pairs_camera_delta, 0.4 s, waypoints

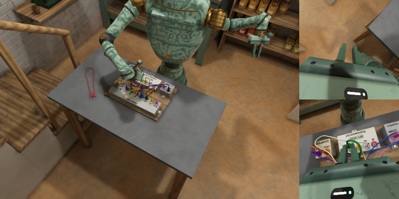R -59 -160 1448, 35 -3 93, 85 43 -31, 11. L 659 -274 1374, -1 92 40, -100 -1 0, 20. Base. Camera 1195, 0 -58 -81

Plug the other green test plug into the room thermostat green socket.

R: position x=+0 y=+15 z=+19 rotation rx=-0.4 ry=-0.3 rz=+0.1 grip=-11 | L: position x=-1 y=+0 z=+0 rotation rx=+0.2 ry=-0.5 rz=+0.6 | base forward=+0 left=+0 turn_left=+0.0
